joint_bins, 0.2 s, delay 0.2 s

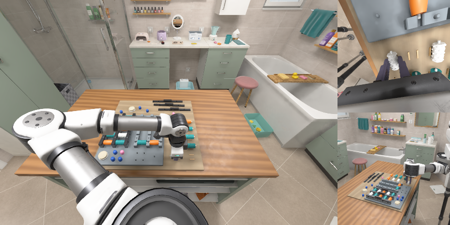R joints -52 101 99 142 89 76 10, 523 -90 29, -1 0 -100, 99 -16 -1, 24. Torso joints 644. Base. Camera 251 -13 589, 71 -11 -70, -16 -99 0

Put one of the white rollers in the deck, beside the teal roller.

110 132 110 122 109 132 151 0 128 128 128 128
